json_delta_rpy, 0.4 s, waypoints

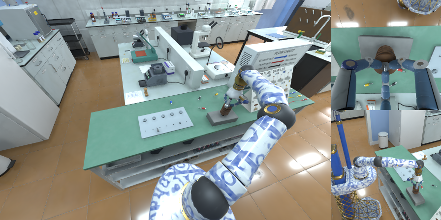R 547 -338 148, 0 0 -100, 34 94 0, 18, tips 0 -18 133, 15 8 132, -15 8 132. Base. Camera 19 143 732, 67 -7 -74, -10 -99 0

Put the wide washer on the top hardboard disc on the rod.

{"arm": {"position": {"x": 0.1, "y": -0.2, "z": 2.5}, "grip": 0.15, "thumb": {"thumb_x": 0.0, "thumb_y": -2.0, "thumb_z": -0.1}, "index": {"index_x": 1.5, "index_y": 0.6, "index_z": 0.0}, "middle": {"middle_x": -1.5, "middle_y": 1.3, "middle_z": 0.0}}, "base": {"forward": 0.0, "left": 0.2, "turn_left": 0.0}}
